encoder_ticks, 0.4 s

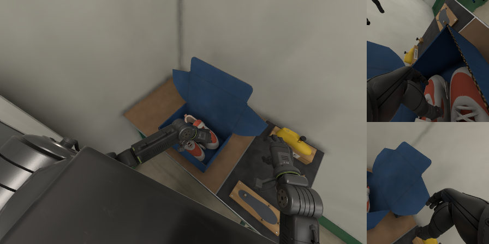R joints -21 13 -9 135 7 -44 3, 428 -144 274, 50 14 -86, 83 21 51, 52, tips 12 7 105, 18 72 106, 3 72 105, -10 73 102, -23 74 92. L joints 6 20 -32 93 37 -48 -59, 459 83 90, 37 9 -93, -25 97 0, 39, tips 15 -2 104, 12 -71 105, 5 -37 62, -8 -34 55, -18 -33 50. Torso joints 905. Base. Head 25 57. Camera 115 29 781, 49 23 -84, 43 -90 0
1814,2197,1949,3582,2131,1548,2080,52,12,7,105,18,72,106,3,72,105,-10,73,102,-23,74,92,2118,2280,1688,3110,2469,1499,1377,39,15,-2,104,12,-71,105,5,-37,62,-8,-34,55,-18,-33,50,905,0,0,2048,2334,2701

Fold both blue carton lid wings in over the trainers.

1950,2169,1784,3586,1917,1517,2241,53,12,6,105,18,72,106,3,72,105,-10,73,102,-23,75,91,2102,2325,1742,3298,2483,1386,1464,34,13,-7,104,12,-71,105,5,-37,62,-8,-34,54,-18,-33,49,905,0,0,2048,2334,2701
